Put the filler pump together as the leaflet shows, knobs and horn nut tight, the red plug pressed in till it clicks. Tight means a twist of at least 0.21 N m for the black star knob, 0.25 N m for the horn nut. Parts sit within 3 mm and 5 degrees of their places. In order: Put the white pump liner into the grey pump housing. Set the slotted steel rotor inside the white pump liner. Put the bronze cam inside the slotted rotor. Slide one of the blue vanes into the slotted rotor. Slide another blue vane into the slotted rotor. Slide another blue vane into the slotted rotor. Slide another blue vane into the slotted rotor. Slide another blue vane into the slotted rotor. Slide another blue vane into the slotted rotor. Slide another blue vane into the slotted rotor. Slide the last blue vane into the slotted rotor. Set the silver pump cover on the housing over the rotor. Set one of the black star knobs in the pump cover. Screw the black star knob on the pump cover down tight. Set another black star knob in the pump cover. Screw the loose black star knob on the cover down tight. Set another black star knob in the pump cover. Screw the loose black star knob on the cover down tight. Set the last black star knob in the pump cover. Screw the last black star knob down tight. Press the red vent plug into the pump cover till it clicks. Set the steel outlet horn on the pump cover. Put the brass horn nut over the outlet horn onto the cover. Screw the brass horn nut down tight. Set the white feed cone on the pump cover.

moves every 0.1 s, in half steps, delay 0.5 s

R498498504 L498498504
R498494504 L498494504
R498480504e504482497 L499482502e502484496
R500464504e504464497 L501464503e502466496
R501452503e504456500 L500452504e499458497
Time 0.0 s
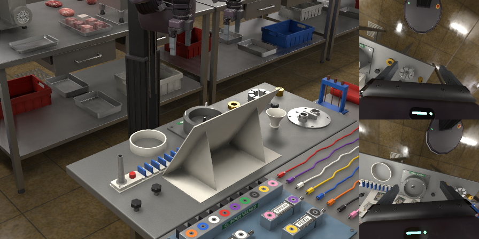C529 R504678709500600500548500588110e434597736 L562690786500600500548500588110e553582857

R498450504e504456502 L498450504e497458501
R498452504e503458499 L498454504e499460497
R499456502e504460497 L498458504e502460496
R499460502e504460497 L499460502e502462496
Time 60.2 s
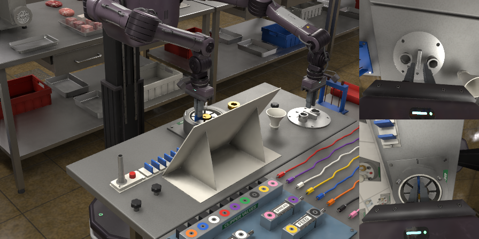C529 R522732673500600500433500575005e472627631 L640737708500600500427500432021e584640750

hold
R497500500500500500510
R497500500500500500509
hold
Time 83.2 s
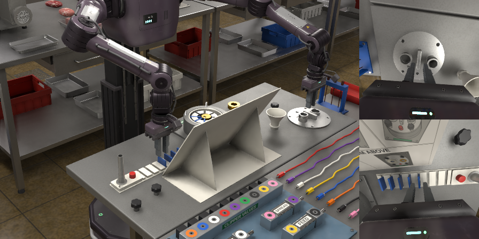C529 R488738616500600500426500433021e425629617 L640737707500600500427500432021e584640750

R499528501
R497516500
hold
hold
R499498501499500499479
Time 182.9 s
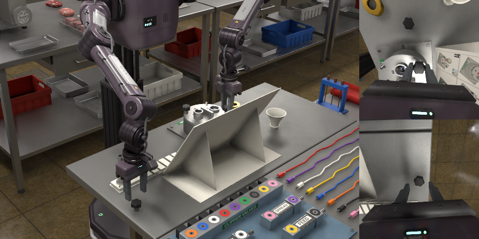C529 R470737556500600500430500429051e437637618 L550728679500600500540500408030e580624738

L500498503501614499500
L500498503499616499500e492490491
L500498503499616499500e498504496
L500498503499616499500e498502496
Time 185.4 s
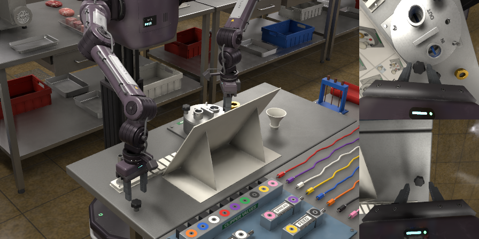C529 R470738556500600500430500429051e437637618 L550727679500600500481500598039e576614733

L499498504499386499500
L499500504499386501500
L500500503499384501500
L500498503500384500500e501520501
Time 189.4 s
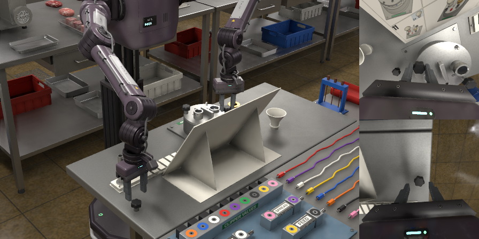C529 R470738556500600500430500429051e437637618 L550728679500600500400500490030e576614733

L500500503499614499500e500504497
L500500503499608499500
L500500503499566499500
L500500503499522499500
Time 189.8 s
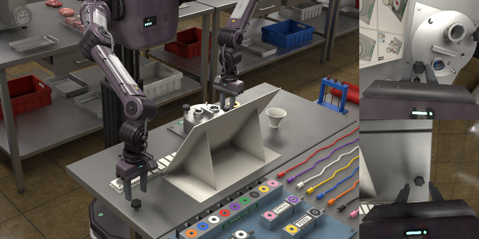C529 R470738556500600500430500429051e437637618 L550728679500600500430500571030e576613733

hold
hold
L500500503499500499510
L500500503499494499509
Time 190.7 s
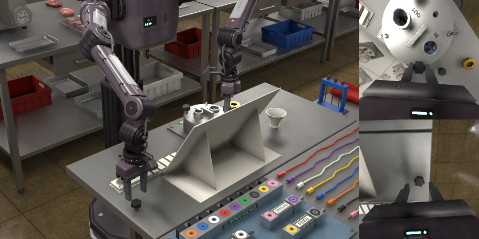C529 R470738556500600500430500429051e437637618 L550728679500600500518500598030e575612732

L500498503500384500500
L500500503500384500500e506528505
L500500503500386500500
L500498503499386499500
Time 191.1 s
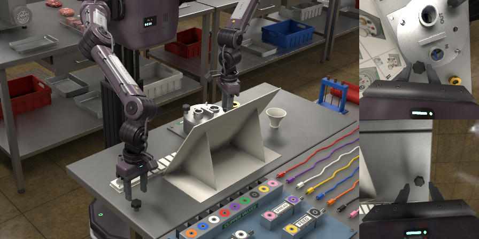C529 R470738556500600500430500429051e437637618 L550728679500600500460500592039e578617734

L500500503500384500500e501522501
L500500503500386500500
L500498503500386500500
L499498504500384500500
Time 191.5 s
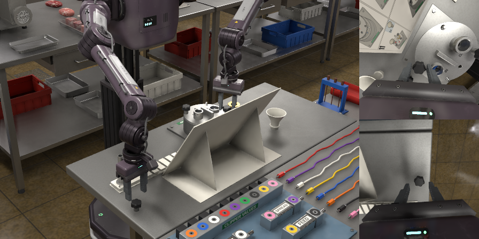C529 R470738556500600500430500429051e437637618 L550728679500600500404500527039e580623737

L500500503499384499500
L500500503500386500500e498502496
L500498503499386501500
L499498501499384499500e498496493
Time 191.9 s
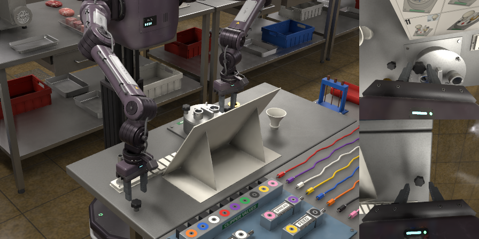C529 R470738556500600500430500429051e437637618 L550728679500600500418500443039e581629739

L499500504500384500500e498494493
L500498503500386500500
L500498503499386501500e500500497
L500500503499384501500
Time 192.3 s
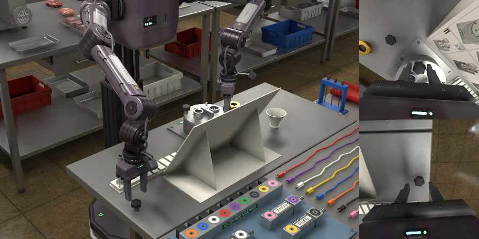C529 R470738556500600500430500429051e437637618 L550728679500600500493500400039e582632740

L500498503500384500500e498498496
L500500506500384500500e498494493
L500498503500394500460
L499500504500434500500
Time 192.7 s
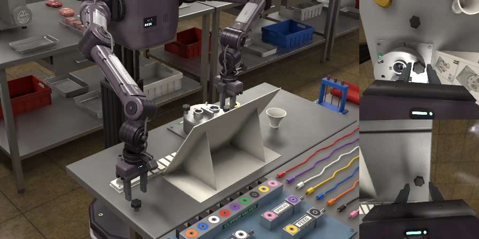C529 R470738556500600500430500429051e437637618 L550728679501600500573499431039e582633740

L501498501499484501500
L500500503499546501500
L500500503500594500500e498478487
L500498503501612499500
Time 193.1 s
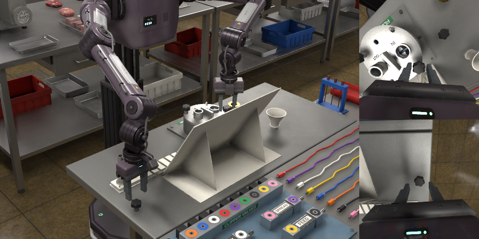C529 R470738556500600500430500429051e437637618 L550728679501600500597499524039e582633740

L502498504500614497500
L502498504500614497500
L502498504500616497500e494476486
L502498504500616497500
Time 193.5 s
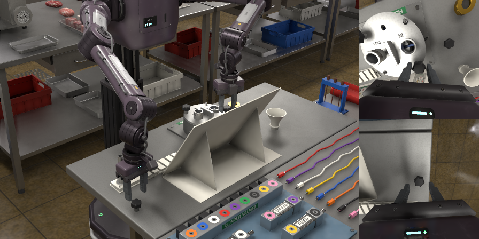C529 R470738556500600500430500429051e437637618 L550728679500600499599500517031e582631740

L502498504500616497500e491470484
L502498504499614499500
L502498504499614499500
L503498503499616499500e488472484
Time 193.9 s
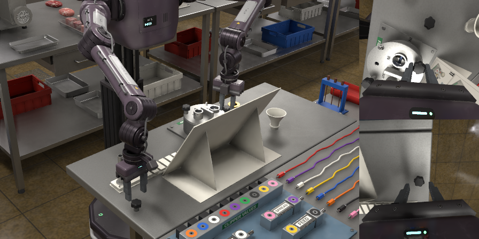C529 R470738556500600500430500429051e437637618 L550728679499600500576500435030e581627738

L501498501499616499500
L501498501499616499500
L501498501499614499500
L501498501499614499500e492488491
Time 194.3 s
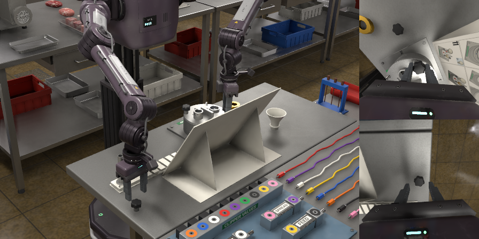C529 R470738556500600500430500429051e437637618 L550728679500600500497500400030e579621736

L501498501499616499500e500498500
L501498501499616499500
L501498501499616499500e500506497
L500498503500616500500
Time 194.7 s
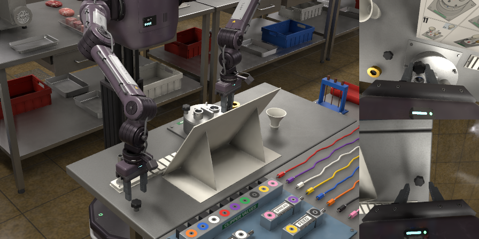C529 R470738556500600500430500429051e437637618 L550728679500600501428500431030e577616734

L500498503500614500500e500504497
L500498503500614500500e503504503
L500498503500616500500e498502496
L500498503500616500500
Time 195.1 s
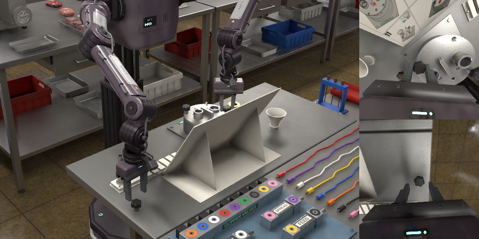C529 R470738556500600500430500429051e437637618 L550728679500600500401500512030e576613733

L500498503500608500500
L500498503500566500500
L500498503500522500500
hold
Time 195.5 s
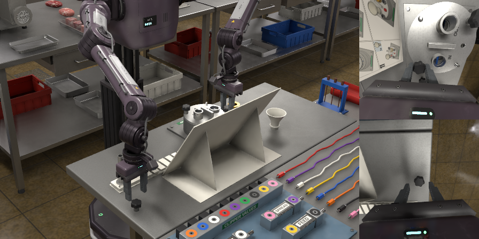C529 R470738556500600500430500429051e437637618 L550728679500600500447500584030e577614733

hold
R498514506 L500498503500500500510
R498532506 L500498503500494500509
R499540504 L500498503500452500500
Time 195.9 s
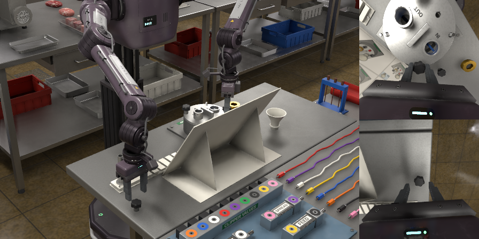C529 R470738556500600500430500429051e437637618 L550728679500600500516500599030e575611732

R500536506 L500498503500406500500
R500520506 L500500506500388500500
L500500506499386501500
L500500503499386501500
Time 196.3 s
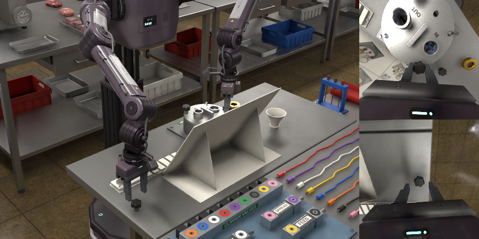C529 R470739556500600500430500429051e438638618 L550728679500600500518500598030e575611732

L500498503500386500500e507524507
R498496506 L500498503500386500500
L499500501500386500500
L500500503500384500500
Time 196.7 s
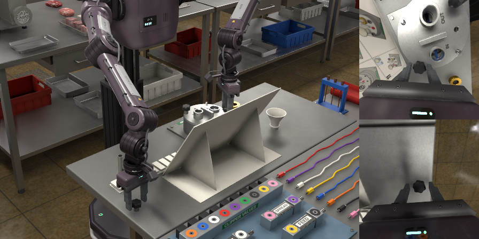C529 R470747556500600500430500429051e442644620 L550728679500600500460500592039e577616734

L500498503500384500500
L499498504500386500500e501520501
L499500504500386500500
L500500503500386500500
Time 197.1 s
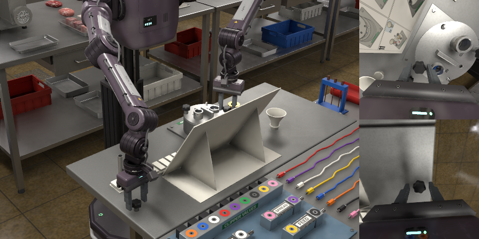C529 R470747556500600500430500429051e442644620 L550728679500600500404500528039e580622737

L500500503500386500500
L500498503499386499500e500520500
L500498503499384499500e500498497
L500498503500384500500
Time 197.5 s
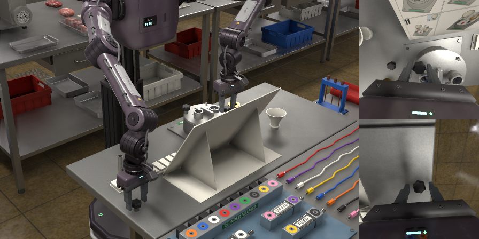C529 R470747556500600500430500429051e442644620 L550728679500600500418500443039e581628739

L499498501500386500500e498500496
L499500504499386501500e498496493
L500498503499386501500e500500500
L500500506500384500500e498500496
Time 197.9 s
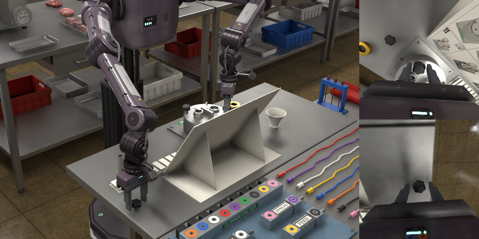C529 R470747556500600500430500429051e442644620 L550728679500600500492500400039e582633740

L500500503500384500500
Re511508502 L499500501500386500500e498500496
L500500503499394501461e498496493
L500496503500434500500
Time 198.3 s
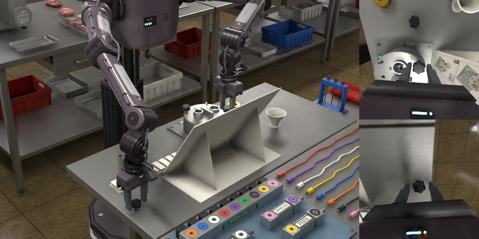C529 R470747556500600500430500429051e442644620 L550728679500600500572499431039e582632740

L499498504500484500500
L500500503500546500500
L500500503500594500500e499482492
L500500503500612500500
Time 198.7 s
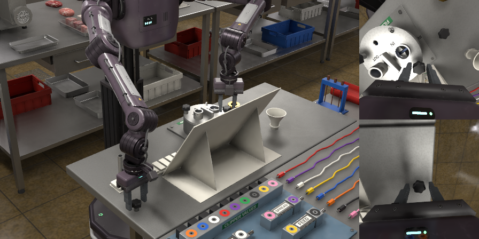C529 R470747556500600500430500429051e442644620 L550728679500600500598500522039e582632740

L500500503500614500500e497478492
L502500504500614500500
L502500504500614500500e494474489
L502500504500614500500
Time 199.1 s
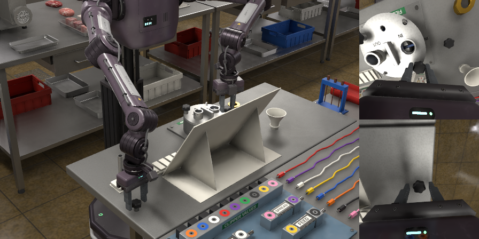C529 R470747556500600500430500429051e442644620 L550728679500600500597500525031e581632740

L502500504500616500500
L502500504500616500500e491472486
L500500503500614500500
L500500503501614499500
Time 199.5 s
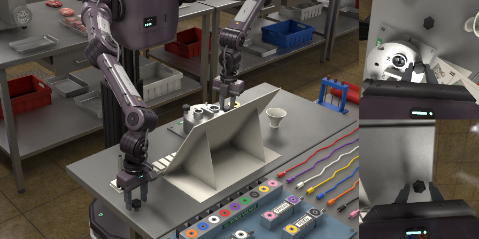C529 R470747556500600500430500429051e441644619 L550728679500600500582500442030e581627738

L500500503500614500500e485472481
L500500503500614500500
L501500501500616497500e492492488
L501500501499616499500e498504496
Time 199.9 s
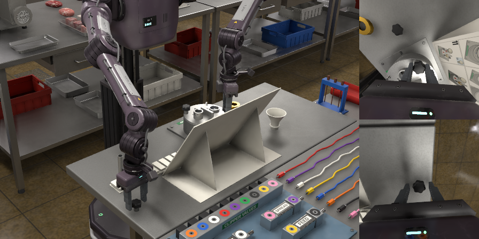C529 R470747556500600500430500429051e442644620 L550728679500600500506500400030e579621736

L501500501500614500500e498502496
L501500501499616499500e500506497
L500500503499616499500e498502496
L500500503499614499500e500504497
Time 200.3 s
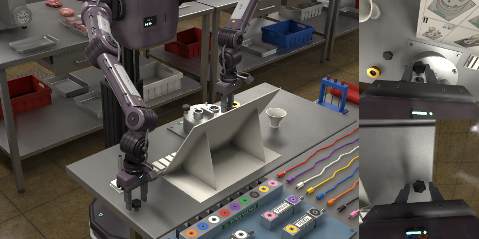C529 R470747556500600500430500429051e442644620 L550728679500600500420500440030e576614733

L500500503499614499500e498504496
L500500503499616499500e498504496
L500500503499616499500e500506497
L500500503499616499500e498502496
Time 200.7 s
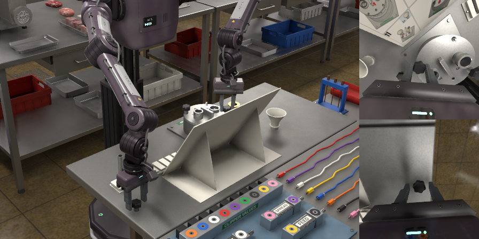C529 R470747556500600500430500429051e442644620 L550728679500600500401500513030e577614733

L500500503499610499500
L500498503500570500500
hold
hold
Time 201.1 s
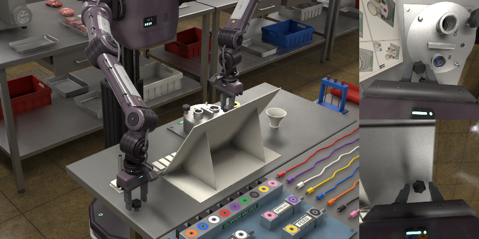C529 R470747556500600500430500429051e442644620 L550728679500600500447500585030e576614733

L499498504500504500500
hold
hold
R496496507
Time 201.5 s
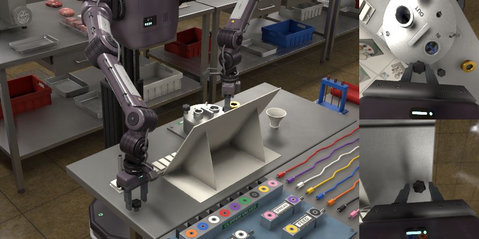C529 R470747556500600500430500429051e442644620 L550728679500600500516500599031e576613732

hold
R496496507
hold
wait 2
R499496507500500500460 L499498504500502500511
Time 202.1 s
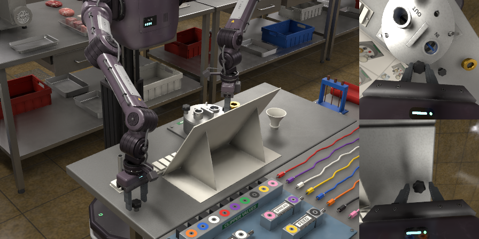C529 R470747556500600500430500429051e441644620 L550728679500600500517500599030e576613732

R499496507500500500460
R498498506500500500460
R496498507
hold
R498496506500500500460 L501500501
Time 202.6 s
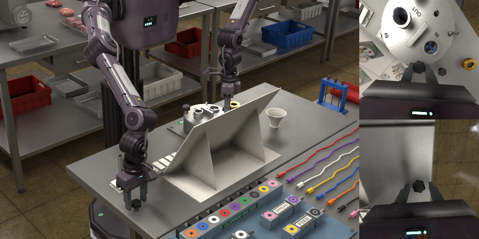C529 R470747556500600500430500429051e441644619 L550728679500600500517500599030e576612732

hold
R500496506
hold
hold
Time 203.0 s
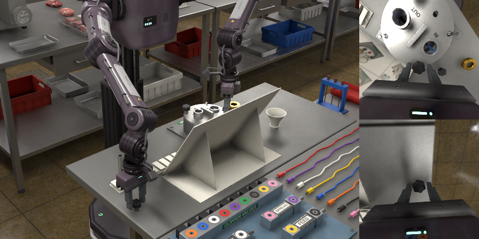C529 R470747556500600500430500429034e441644620 L550728679500600500518500598041e576612732

hold
hold
hold
R499468510 L500472503
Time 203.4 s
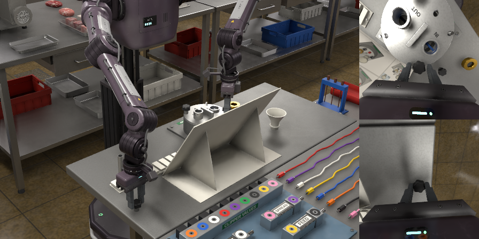C529 R470747556500600500430500429031e442644620 L550728679500600500518500598041e576612732

R504438517500494500500 L502446504
R514406539500478500500e450438487 L505444515500494500500
R528384565500462500500e440426492 L516456527500486500500
R546376589500444500500 L532474545499474501500
R559390608501430501500 L549492562499464501500
R568426622500420503500 L563502577500454500500e535528590
R571464627501416501500 L570502586500448500500e535548608
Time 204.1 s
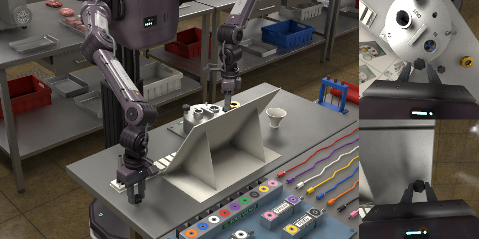C529 R471740557500600500431500427031e437638618 L551723678500600500518500598041e576609734

R571490627501416501500 L567502584500450500500e522542605
R570504626500414500500 L557500575500456500500
R567512626500414500500e558488504 L539498553501468499500
R567516626503416500500e571488507 L520498531501482499500
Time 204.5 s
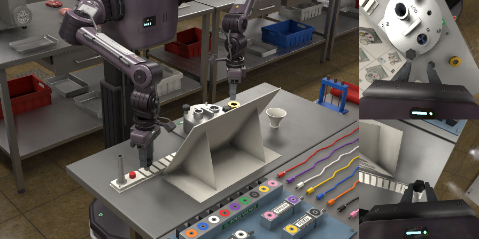C529 R480716574501600499466500406031e423622618 L557717688500600499499501600041e580607747

R568518625503416500500 L509498514500492500500
R567516623500416500500
R568514625500416500500
R567516623500418500500
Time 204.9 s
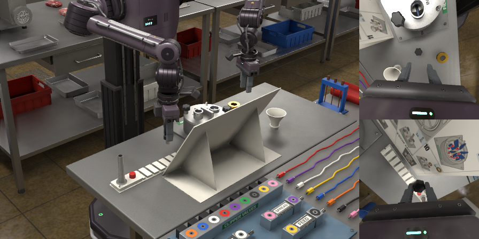C529 R496712602500600499531499405031e428617618 L572717705500600499462501592041e585615771

R561516613500424500500
R553514597501434499500
R537514570501454499500
R519512541500472500500
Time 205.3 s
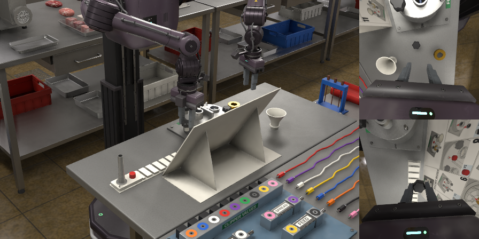C529 R512716630500600499583500444031e445615621 L575717709500600499454501589041e584616776

R507508517501488499500
R499506504501496499500
hold
hold
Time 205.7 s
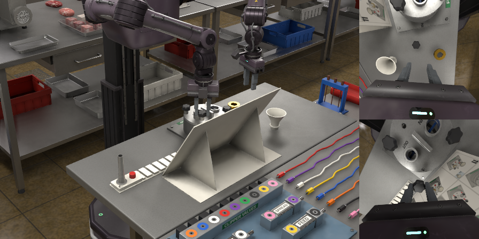C529 R526719655500600500600500499031e465615629 L575717710500600499454501589041e584616776

R497498500
hold
hold
hold
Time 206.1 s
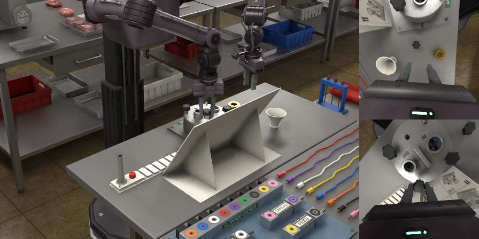C529 R529722661500600500599500513031e470616632 L575717710500600499454501589041e584616776

R497500497 L496498499
R497500495 L494498498
R496500496
L496498499
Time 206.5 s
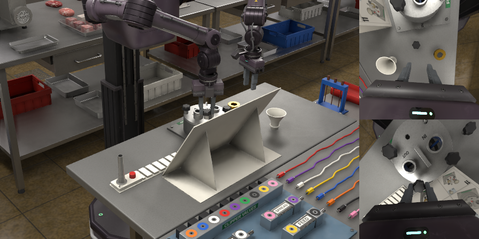C529 R529722661500600500599500513031e470616632 L575717710500600499454501589041e584616776

hold
hold
R497504500
R497508500
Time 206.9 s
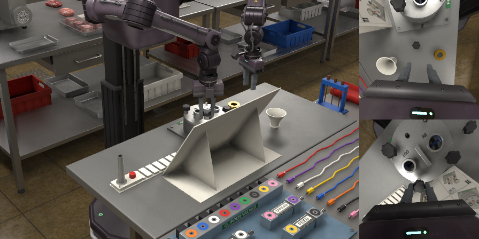C529 R529722660500600500599500513031e470616632 L575717709500600499454501589041e585616776

R497512500
R497514500
R497514500
R497510500
R497506500
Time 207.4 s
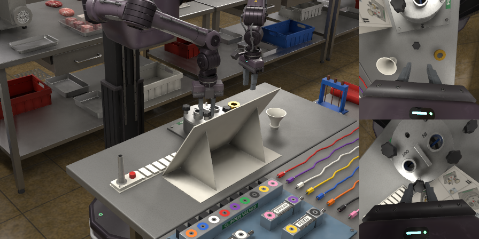C529 R529723660500600500599500513031e470617632 L575717709500600499454501589041e585616776

hold
L497498500
hold
R496502499500508500500
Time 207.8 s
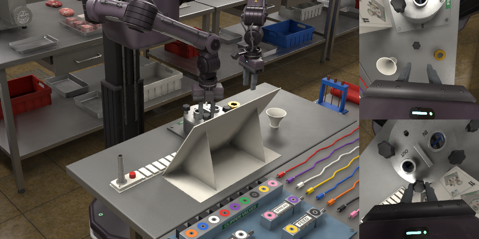C529 R529726660500600500599500513031e471619632 L575717709500600499454501589041e585616776

R497502500500550500500
R496502502500594500500e497522495
R496502502500614500500
R497502500500616500500
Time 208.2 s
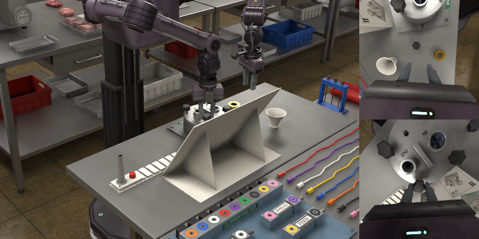C529 R529726660500600500599500513031e471619632 L575717709500600499454501589041e585616776

R497502500501616499500
R497502500501616499500
R497502500501618499500e499514499 Le501498496
R497502500501618499500e501502501 Le501496496
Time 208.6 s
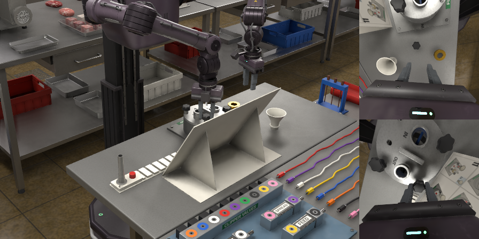C529 R529726660500600500594500465031e470621631 L575717709500600499454501589041e584616776

R499502499500616500500e503504503
R499502499500616500500e501510501
R499502499500616497500e500504500 Le501498496
R499502499500616497500e501496501 Le501500496
